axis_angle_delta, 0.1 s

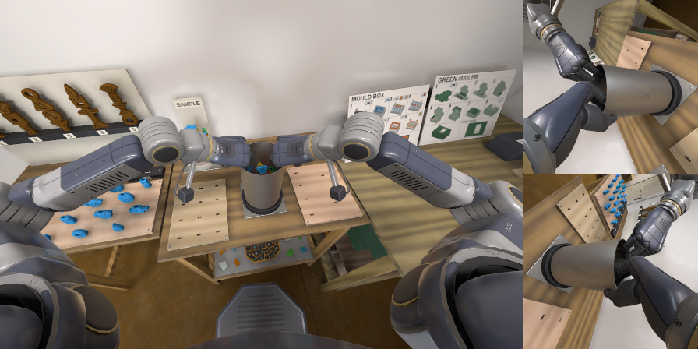R 457 -88 209, 57 -4 -82, 4 100 -2, 0, tips 15 40 124, 22 53 125, 6 53 125, -10 43 56, -22 42 51. L 464 42 205, 57 -5 -82, 5 100 -3, 0, tips 13 -41 124, 22 -52 125, 3 -54 125, -10 -43 56, -22 -42 51. Base. Head -3 52. Camera 109 -4 594, 62 -3 -79, -5 -100 0

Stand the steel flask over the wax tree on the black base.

right position: 0.1 -0.1 -0.3; rotation: -0.04 0.46 -0.89 0.1; thumb: 0.2 3.0 -1.5; index: -0.3 -1.6 -0.7; middle: -0.2 -1.6 -1.0; ring: 0.0 0.0 0.0; little: 0.1 -0.1 0.1
left position: 0.2 0.0 -0.2; rotation: 0.54 -0.13 0.83 0.4; gripper: 0.0; thumb: 0.6 -3.0 -1.6; index: -0.2 1.6 -0.8; middle: 0.2 1.7 -0.9; ring: 0.0 0.0 0.0; little: 0.1 0.1 0.1
base: 0.0 0.0 0.0
